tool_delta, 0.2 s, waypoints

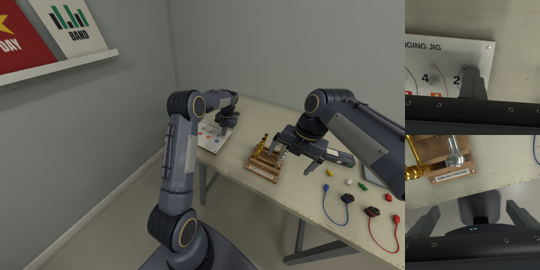R 292 400 288, 0 100 0, 73 0 -68, 110. L 124 559 597, 0 100 0, 83 0 -56, 0. Camera 1455, 0 69 72, 100 0 0

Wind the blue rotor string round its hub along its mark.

R500500500500500500500 L477514500500500500504
